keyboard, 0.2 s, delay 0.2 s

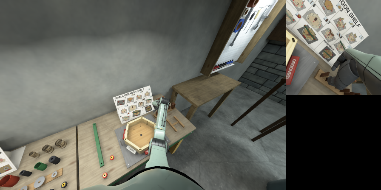R 148 793 639, 22 98 3, -43 7 90, 12, tips 19 34 148, 21 78 150, 8 52 90, -13 48 80. Base. Head 28 42. Camera 902, 0 67 74, 100 0 0

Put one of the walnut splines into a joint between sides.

> f11 s1 x5 thumb 0 4 0 index 0 -3 0
